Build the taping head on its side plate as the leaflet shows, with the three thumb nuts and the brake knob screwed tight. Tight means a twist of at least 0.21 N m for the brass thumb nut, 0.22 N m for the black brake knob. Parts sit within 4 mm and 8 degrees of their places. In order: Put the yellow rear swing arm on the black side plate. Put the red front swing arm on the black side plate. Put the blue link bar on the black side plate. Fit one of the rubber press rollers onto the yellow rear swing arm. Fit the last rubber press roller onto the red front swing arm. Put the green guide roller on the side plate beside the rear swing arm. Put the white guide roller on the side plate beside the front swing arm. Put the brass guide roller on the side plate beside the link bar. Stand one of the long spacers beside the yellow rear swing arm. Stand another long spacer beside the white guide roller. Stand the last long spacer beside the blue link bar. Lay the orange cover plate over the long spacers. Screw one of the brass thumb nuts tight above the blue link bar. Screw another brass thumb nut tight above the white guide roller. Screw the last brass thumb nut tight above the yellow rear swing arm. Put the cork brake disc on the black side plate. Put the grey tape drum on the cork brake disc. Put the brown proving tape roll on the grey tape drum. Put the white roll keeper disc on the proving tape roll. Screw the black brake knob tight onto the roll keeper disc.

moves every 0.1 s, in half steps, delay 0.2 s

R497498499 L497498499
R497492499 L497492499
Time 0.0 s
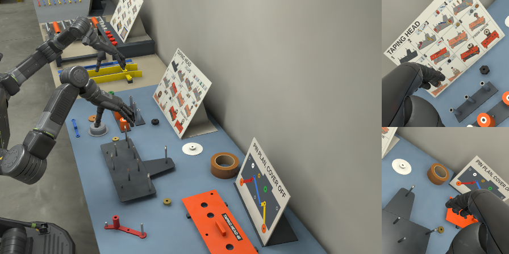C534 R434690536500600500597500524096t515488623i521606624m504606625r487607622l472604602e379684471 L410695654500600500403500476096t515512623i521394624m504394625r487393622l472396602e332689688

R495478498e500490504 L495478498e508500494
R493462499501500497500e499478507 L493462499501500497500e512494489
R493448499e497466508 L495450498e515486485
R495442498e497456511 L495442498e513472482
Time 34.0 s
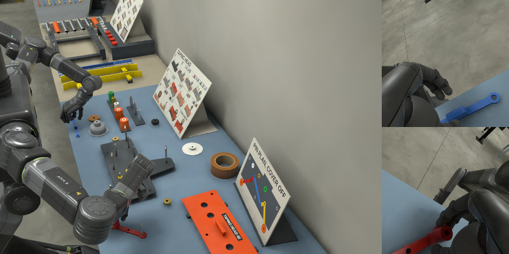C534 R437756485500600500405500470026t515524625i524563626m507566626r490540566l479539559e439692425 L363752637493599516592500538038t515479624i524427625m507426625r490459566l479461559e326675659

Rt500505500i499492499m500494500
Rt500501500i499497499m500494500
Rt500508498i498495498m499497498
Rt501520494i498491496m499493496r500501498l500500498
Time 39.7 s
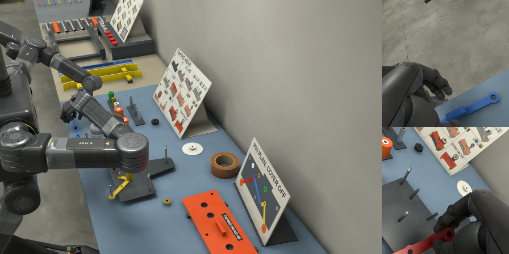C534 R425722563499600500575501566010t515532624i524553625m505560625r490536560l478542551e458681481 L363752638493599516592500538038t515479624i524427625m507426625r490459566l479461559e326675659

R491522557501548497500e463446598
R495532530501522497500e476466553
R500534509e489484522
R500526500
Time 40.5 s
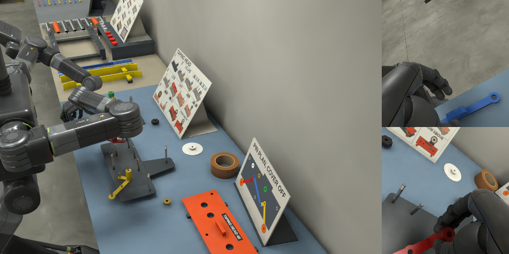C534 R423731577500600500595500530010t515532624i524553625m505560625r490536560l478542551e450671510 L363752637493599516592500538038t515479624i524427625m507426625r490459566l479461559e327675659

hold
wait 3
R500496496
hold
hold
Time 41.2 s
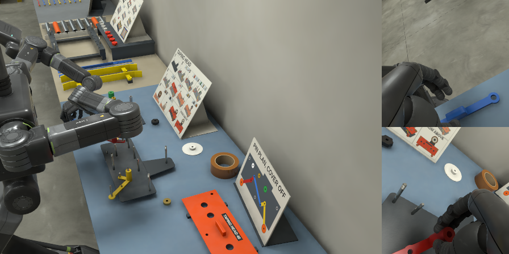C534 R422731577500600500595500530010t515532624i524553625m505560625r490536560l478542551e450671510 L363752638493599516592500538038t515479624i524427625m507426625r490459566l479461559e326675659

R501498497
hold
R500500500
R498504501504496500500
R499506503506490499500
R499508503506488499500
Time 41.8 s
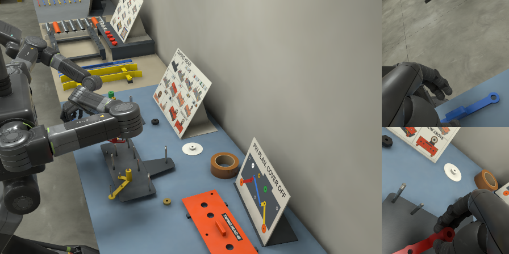C534 R423731578500600500595500530010t515532624i524553625m505560625r490536560l478542551e450671510 L363752638493599516592500538038t515479624i524427625m507426625r490459566l479461559e326675659

R501508502
R500510500
R499510498
R499508498
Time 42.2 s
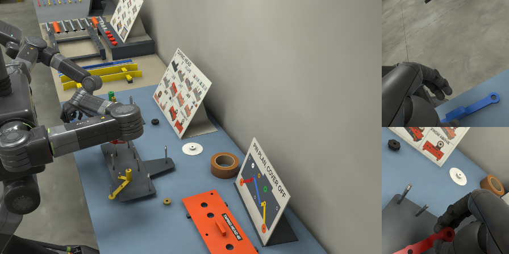C534 R423733578500600503593498536010t515532624i524553625m505560625r490536560l478542551e451672509 L363752637493599516592500538038t515479624i524427625m507426625r490459566l479461559e326675659

R499506498
R499504498
R498506496
R501508497
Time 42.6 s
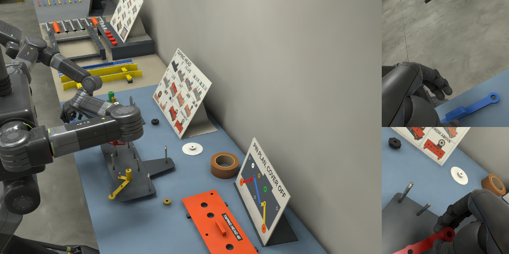C534 R423735579501600503593498536010t515532624i524553625m505560625r490536560l478542551e450673509 L363752638493599516592500538038t515479624i524427625m507426625r490459566l479461559e326675659

R501510497
R501510497
R501510497
R499510498
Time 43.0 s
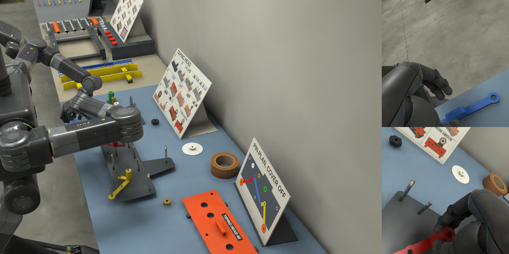C534 R422737579500600503593498536010t515532624i524553625m505560625r490536560l478542551e450675509 L363752638493599516592500538038t515479624i524427625m507426625r490459566l479461559e326675659

R499510498
R501510497
R501510497
R501510497
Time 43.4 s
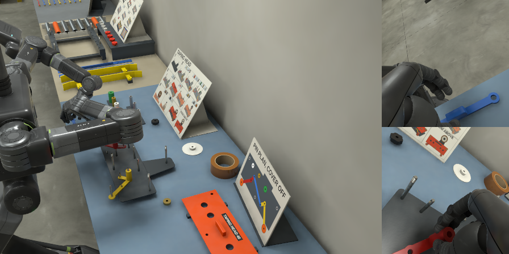C534 R422740579501600503593498536010t515532624i524553625m505560625r490536560l478542551e450676509 L363752638493599516592500538038t515479624i524427625m507426625r490459566l479461559e326675659

R501510497
R501510497
R501510497
R499510498
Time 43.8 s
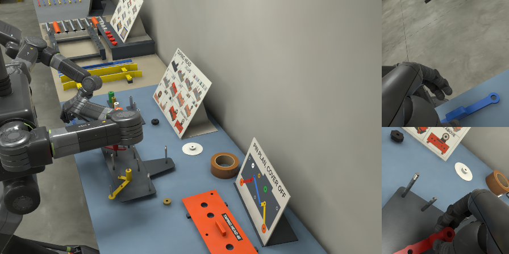C534 R422742578500600503593498536010t515532624i524552625m505559625r490536560l478542551e450678509 L363752638493599516592500538038t515479624i524427625m507426625r490459566l479461559e326675659

R499510498
R499510498
R501512497
R501512497e499504503
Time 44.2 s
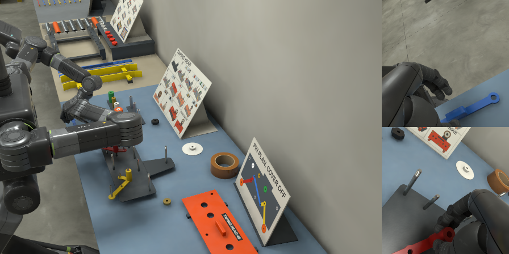C534 R422744579501600503593498536010t515532624i524552625m505559625r490536560l478542551e450679510 L363752638493599516592500538038t515479624i524427625m507426625r490459566l479461559e326675659

R501510497e498500505
R499508498
R499510498
R501512497
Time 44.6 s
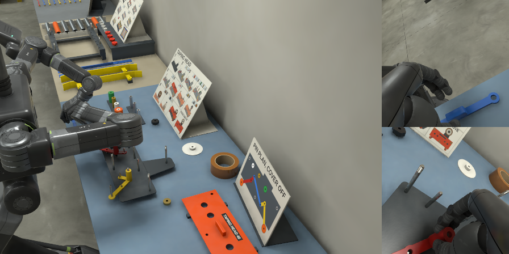C534 R422747578501600503593498536010t516531624i524552625m505559625r490536560l478542551e450680510 L363752638493599516592500538038t515479624i524427625m507426625r490459566l479461559e326675659

R501512497
R501510497
R499508498
hold
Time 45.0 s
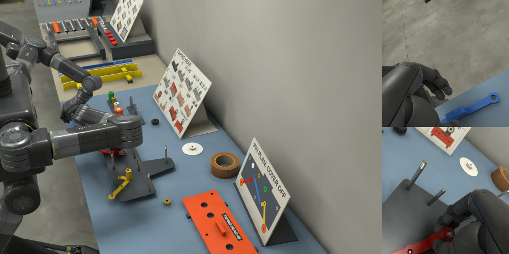C534 R422750578500600503593498536010t516531624i524552625m505559625r490536560l478542551e450682510 L363752638493599516592500538038t515479624i524427625m507426625r490459566l479461559e326675659

hold
Rt501516495i498493497m500490496 L501516497t500498500i500502500m499503500
Rt500505499i499498499m500497499 L502534499500502500500t500495500i500504500m499505500
R501498497t500499500i500501500m500501500 L500540500i500504500m500505500
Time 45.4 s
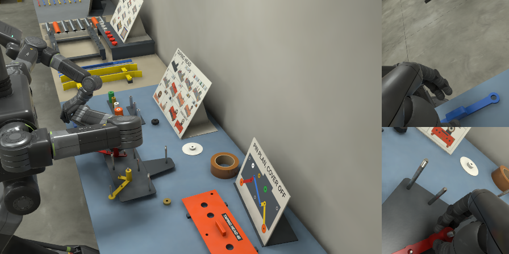C534 R422750578501600503593498536010t516532624i524552625m505559625r490536560l478542551e450682510 L363752637494599516592500538038t515479624i524427625m507426625r490459566l479461559e326675659

R501492497t500499500i500501500m500501500 L499534498t500496500i500504500m500505500
R501472497t500499500i500502500m500502500 L501524497t500496500i500504500m500505500
R501448497t500498500i500502500m500502500 L501516497i500504500m500505500
R501424497t500495499i501508500m500505499r500501501l500499501e504454495 Lt500496500i500504500m500505500
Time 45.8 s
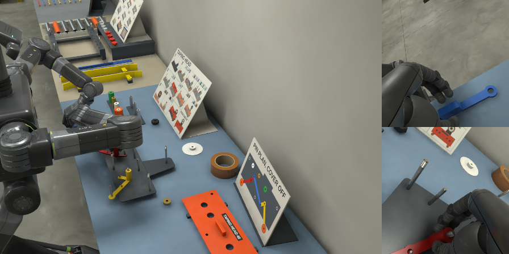C534 R422750578500600503593498536014t516529625i525554625m505561626r490536560l478542551e450682510 L363760638493599516593500537027t515474624i524432625m506433625r490459566l479461559e329677659

R499414498t500490500i499515500m501510500l500498504e503448496 L499502498t500496500i500504500m500505500
R499416498i499515500m501510500r500502504l500499503e501450497 L499498498t500496500i500504500m500505500
R499432498t500496500i499511500r500502503l501499505e499460498 Lt500496500i500504500m500505500
R499458498l501499504 Lt500496500i500504500m500505500
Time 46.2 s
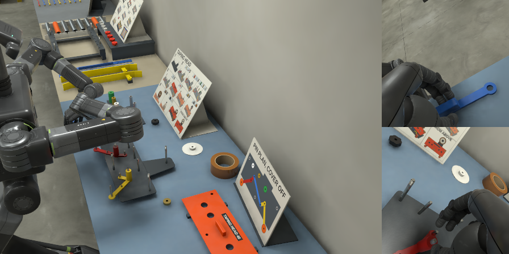C534 R423735578501600504593498536031t515522624i525566625m505569625r490537561l478540554e450675509 L363762638494599516593500537016t515469624i524437625m506439625r490459566l479461559e330677659

R500480500r500501501l501499504 Lt500501500i500505500m500501500
Rr500501501l500500502 Li500505500
Rr500501501 Li500505500
Rr500501501l500500501 Lt500494499i499501500m500503499
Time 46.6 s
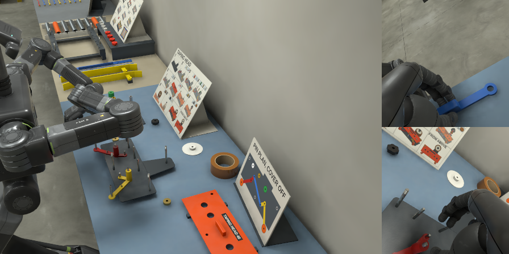C534 R422728579501600503593498536039t515520624i524573625m506573625r490539564l479539559e451669508 L363762638494599516593500537011t515469625i524442625m506442626r490459566l479461559e330677659

Rr500501501 Lt501486496i499503498m500506497r500500498l500500498
Lt502479494i498506497m499509496r500500497
Lt502481494i498508497m499509496l500500497
Li498509497r500500497
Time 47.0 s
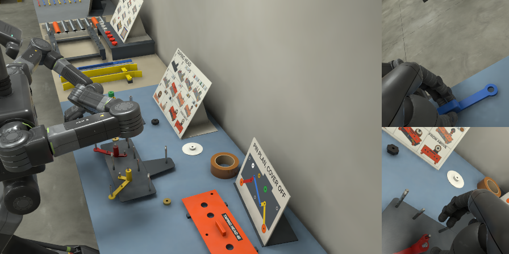C534 R423728579500600503593498536039t515520624i524573625m506573625r490540566l479539560e450669508 L363762638494599516593500537009t515467624i524443625m507443625r490459565l479461558e330677659

Lm500510496r499500497l501499498
Ll501499498
Lt501482494r500500497l500499498
hold
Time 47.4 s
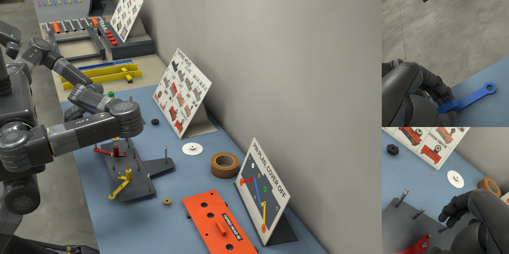C534 R422728579500600503593498536039t515520624i524573625m506573625r490540566l479539560e450669508 L363762638494599516593500537008t516466624i523443625m507444625r490459561l479460555e330677659

Lr500499497l500500498
hold
L500496496r500499498l500499498
hold
hold
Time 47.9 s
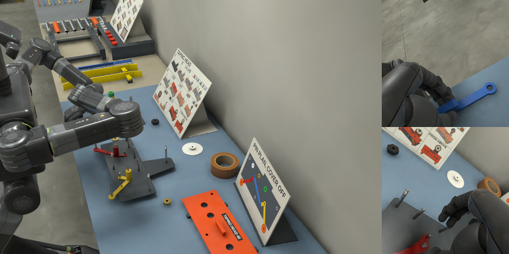C534 R422728579500600503593498536039t515520624i524573625m506573625r490540566l479539560e451669509 L363762638494599516593500537008t516466624i523443625m507444625r490459558l479460552e330677659

Lr499499499l500499499
hold
hold
Lr500502501
hold
hold
Lr500502501
hold
Lr500502501
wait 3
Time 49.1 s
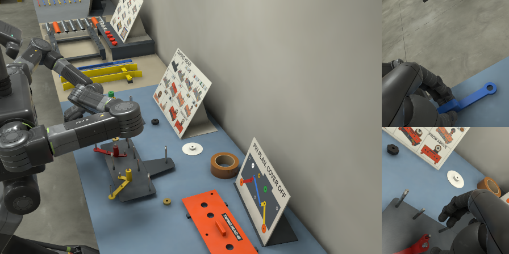C534 R423728579500600503593498536039t515520624i524573625m506573625r490540566l479539560e451669509 L363762637494599516593500537008t516466624i523443625m507444626r490462558l478458551e330677659

R517498480 L499480498
R536498461 L499458498
R558498443 L501434497
R570498430 L500416496500498500500
R583498416e527492382 L502400495500482500500
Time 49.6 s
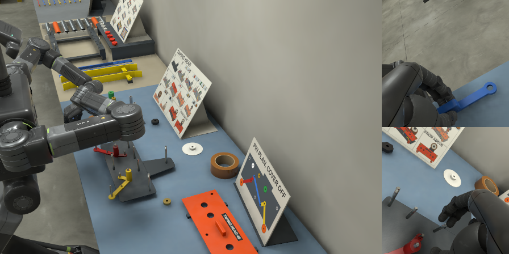C534 R427728574500600503593498536039t515520624i524573625m506573625r490540566l479539560e452669504 L363757637494599515593500537008t516466624i523443625m507444626r490462558l478458551e329676659

R593500406e518490369 L507392492501464502500
R599498404498498501500e507492359 L523402475501444502500
R604498401e495498356 L542416455501430502500
R604498401e483500360 L559446436500422500500
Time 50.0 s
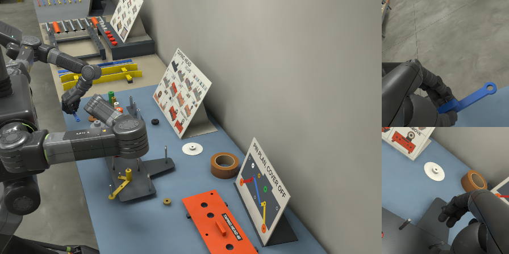C534 R444728558500600503593498536039t515520624i524573625m506573625r490540566l479539560e458668481 L364737636491599515586500552008t516466624i523443625m507444626r490462558l478458551e322674659

R603500399e473504370 L569472424500420500500
R601498400e466504378 L573490419500420500500e535490502
R603498399497500499500e458506389 L574496416498420501500e531488499
R605496398e456504399 L576498416500418500500
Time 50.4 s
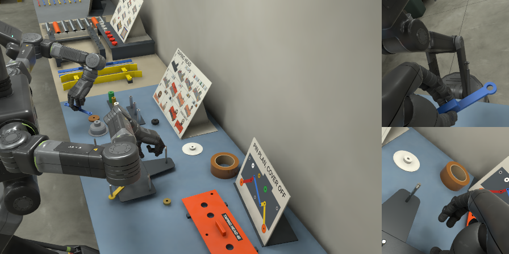C534 R465728539500600503593499537039t515520624i524573625m506573625r490540566l479539560e455668453 L376728624485598509549499587008t516466624i523443625m507444626r490462558l478458551e325671659

R603498399e457506417 L574500416499420498500
R601498400e459508431 L572500417499420498500
R601498400500498500500e463506442 L574500416499420498500
R601500400e470504455 L574500416499420498500
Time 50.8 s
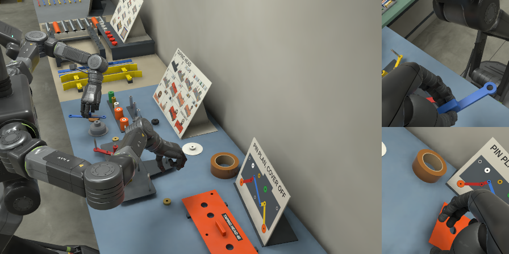C534 R483728521500600502593499537039t515520624i524573625m506573625r490540566l479539560e447669433 L388728609482598501503499600008t516466624i523443625m507444626r490462558l478458551e331669659

R602498402 L572500417499420498500
R592498409499500498500 L567500425499426498500
R584498418 L561498430498432496500
R572502431 L553498437500440496500e561462486
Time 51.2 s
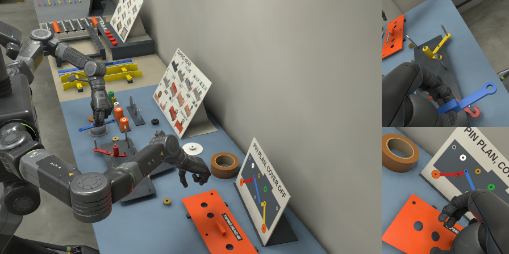C534 R506728499499600502592500538039t515520624i524573625m506573625r490540566l479539560e440670424 L405728591484598491446498584008t516466624i523443625m507444626r490462558l478458551e337666659

R562510441 L548498441499444498500e569466482
R554516447 L546498442499446498500e576488481
R546530454497500499500 L547500439499444498500e586520478
R536546465 L553500434501438497500e604542471
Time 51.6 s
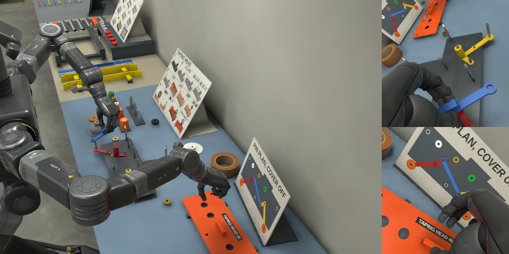C534 R520729485500600501592500538039t515520624i524573625m506573625r490540566l479539560e440672423 L416728578489598486417498556008t516466624i523443625m507444626r490462558l478458551e349660656

R524560476 L557502432499434498500e620546458
R513560486 L555510437498438496500
R503554494 L544522450498450496500
R498544501 L523536470501472497500
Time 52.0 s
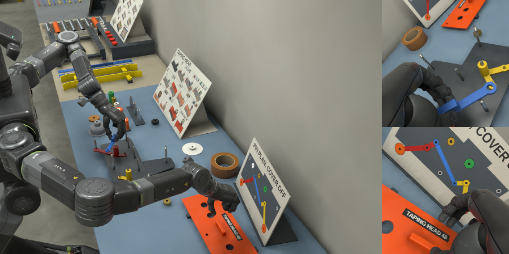C534 R527740479500600500592500538039t515520624i524573625m506573625r490540566l479539560e441675425 L427729565495598483401498517008t516466624i523443625m507444626r490462558l478458551e369666651

R496528502 L507540487
R496510502 L499534498
R496502502 L496522500499500498500
L496510500
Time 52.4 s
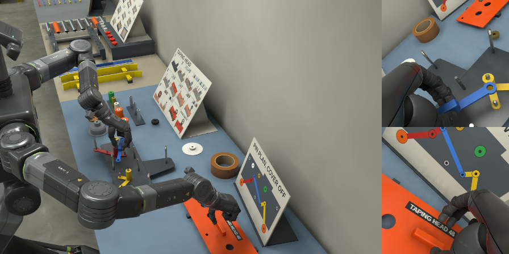C534 R528748478500600500592500538039t515520624i524573625m506573625r490540566l479539560e442678426 L432736560500599483400500500008t516466624i523443625m507444626r490462558l478458551e382672643

hold
hold
L498498501
hold
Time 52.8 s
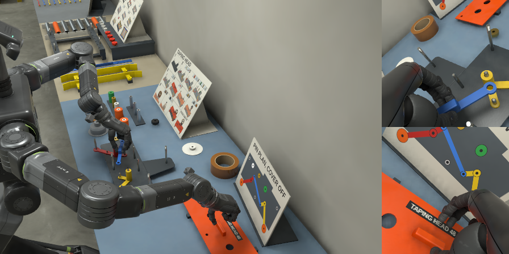C534 R528748478500600500592500538039t515520624i524573625m506573625r490540566l479539560e442678426 L432738560500598482400500500008t516466624i523443625m507444626r490462558l478458551e383675643

hold
R496496502
R496494505 L496498505
R496494505
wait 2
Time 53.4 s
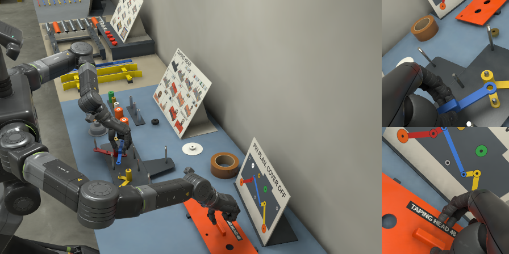C534 R527748478500600500592500538039t515520624i524573625m506573625r490540566l479539560e442678426 L432738560500598482400500500008t516466624i523443625m507444626r490462558l478458551e382675643

hold
L498500501
L498504501502502499500
L500508500504506500500
L499510498504506498500
L500510500
